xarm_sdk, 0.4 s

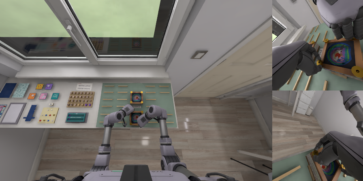R 235 -55 75, -3 3 -100, -63 78 4, 5, tips 13 33 123, 22 61 125, 5 44 71, -11 40 63, -27 38 57. L 336 49 74, 3 -3 -100, -67 74 -4, 5, tips 13 -32 123, 22 -60 124, 5 -43 71, -11 -40 63, -27 -37 56. Base. Head 0 69. Camera 216 0 924, 36 0 -93, 0 -100 0
right.set_servo_cartesian([235.0, -54.9, 74.9, 177.5, -0.2, -141.1])
right.set_gripper_position(41)
right.move_thumb(13.4, 32.5, 123.3)
right.move_index(21.7, 60.9, 124.8)
right.move_middle(5.0, 43.6, 70.8)
right.move_ring(-11.4, 40.4, 63.1)
right.move_little(-27.2, 38.0, 56.7)
left.set_servo_cartesian([336.3, 49.2, 74.0, -177.6, 0.0, -137.8])
left.set_gripper_position(43)
left.move_thumb(12.9, -32.0, 123.1)
left.move_index(21.7, -60.3, 124.2)
left.move_middle(5.0, -43.3, 71.1)
left.move_ring(-11.4, -40.3, 62.6)
left.move_little(-27.1, -37.4, 56.5)
base.move(0.0, 0.0, 0.0)
head.move(0.1, 68.7)

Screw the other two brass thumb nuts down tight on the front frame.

right.set_servo_cartesian([235.6, -59.0, 74.6, 177.6, 0.1, -186.1])
right.set_gripper_position(0)
right.move_thumb(17.7, 44.0, 120.1)
right.move_index(20.7, 48.1, 119.8)
right.move_middle(5.0, 43.6, 66.2)
right.move_ring(-11.4, 40.2, 58.3)
right.move_little(-27.2, 38.0, 53.7)
left.set_servo_cartesian([338.1, 47.6, 74.7, -177.7, 0.2, -185.8])
left.set_gripper_position(0)
left.move_thumb(18.0, -53.9, 115.1)
left.move_index(19.7, -38.3, 114.2)
left.move_middle(5.0, -43.3, 66.0)
left.move_ring(-11.4, -40.3, 58.6)
left.move_little(-27.1, -37.4, 53.4)
base.move(0.1, -0.1, 0.0)
head.move(0.0, 68.6)
